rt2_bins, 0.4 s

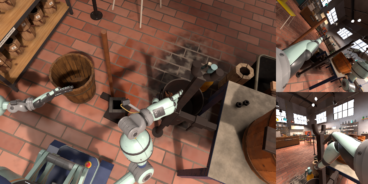R 629 -406 1011, 81 -10 -58, 29 -79 54, 58, tips 15 -3 124, 15 96 125, 6 44 74, -10 40 66. L 468 46 801, -10 -100 0, -99 10 3, 28, tips 55 -104 75, 26 -140 101, 5 -154 102, -18 -145 97. Camera 291 -354 1719, 39 8 -92, 36 -93 7

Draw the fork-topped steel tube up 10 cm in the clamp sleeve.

0 126 109 146 169 93 117 102 128 128 128 128 128 128 128 128 128 128 128 128 128 128 128 128 128 128 179 128 128 128 128 128 128 128 128 128 128 128 128
